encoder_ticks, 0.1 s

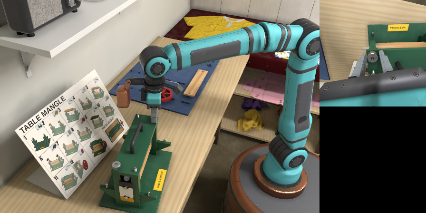R joints -35 6 91 -1 84 16, 602 370 206, 0 -1 -100, -31 95 -1, 34. Base. Camera 299 1205 934, 25 -75 -61, -94 -33 1
1655,2111,3080,2042,2999,2236,34,0,0,2048

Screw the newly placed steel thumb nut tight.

1657,2110,3080,2048,2997,1854,34,0,0,2048
